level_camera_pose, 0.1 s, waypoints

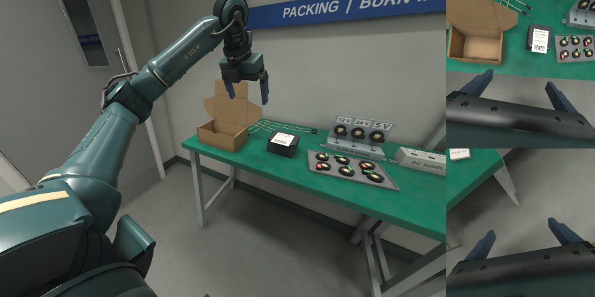R 571 311 -19, 31 92 22, 58 0 -82, 110. L 77 102 490, 30 88 36, 77 0 -64, 110. Base. Head 35 31. Camera 384, 0 51 86, 100 0 0
R643578245531592522558500418110 L519526372530588536577500436110 B500500500 E500500

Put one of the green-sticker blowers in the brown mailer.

L519526372531588536577499436110 B511508511
